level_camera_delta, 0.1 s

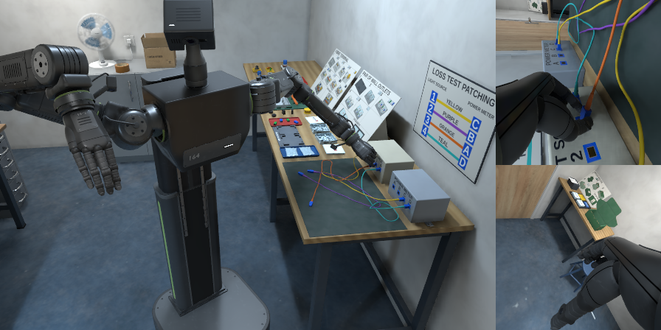R -260 353 559, 0 100 0, 57 0 -82, 81, tips 13 -10 103, 18 89 104, 3 90 105, -11 90 102, -24 88 86. L 505 784 1298, 69 72 8, -17 6 98, 3, tips 17 -29 103, 14 -52 105, 6 -38 53, -8 -36 47, -19 -35 43. Base. Camera 836, -1 52 86, 100 1 0

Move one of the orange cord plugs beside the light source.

R499500500500500500500 L490503497500500500499t500499500i500500500m500500500r500501500l500500500
